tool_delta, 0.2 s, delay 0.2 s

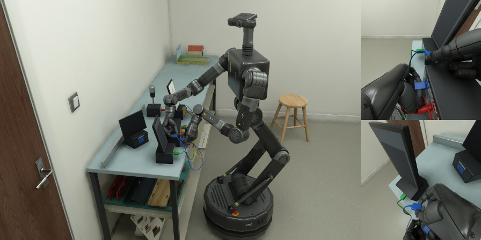R -80 972 1622, 55 64 -54, -84 45 -31, 5, tips 15 33 124, 16 62 124, 7 45 63, -10 42 53, -22 42 50. L -38 1048 1663, -58 81 8, -5 -13 99, 5, tips 11 -33 106, 18 -61 109, 7 -45 62, -10 -43 56, -22 -41 51. Base. Camera 1078, -2 47 88, 100 5 0

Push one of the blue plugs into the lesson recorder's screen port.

R505496495500501500495t504529487i505473488m500500500r500501502l500501501 L499500499493499509502t501501500i500499500m500500500r500500500l501501501 B500501501
